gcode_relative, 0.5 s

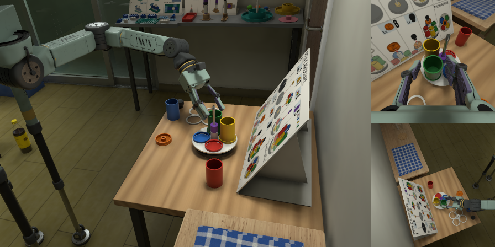R 823 -2 111, 47 -62 -63, -80 -60 0, 57. Camera 822 -896 662, -8 83 -56, 100 5 -7

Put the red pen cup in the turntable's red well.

G91 G1 X-46.4 Y-33.2 Z20.5 A0.4 B-0.1 C9.5 S61.9
